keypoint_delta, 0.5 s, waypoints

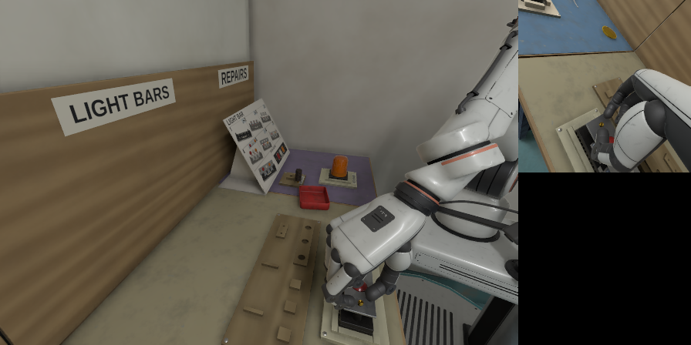R 173 399 285, 1 100 0, -97 1 -26, 9, tips 24 45 154, 25 89 156, 9 62 105, -14 57 94, -31 55 84. Base. Camera 471, 0 45 89, 100 0 0

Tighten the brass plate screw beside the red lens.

R498499501491501503507500490t500500500i500499501m500501500r500500500l501500500 B500500500
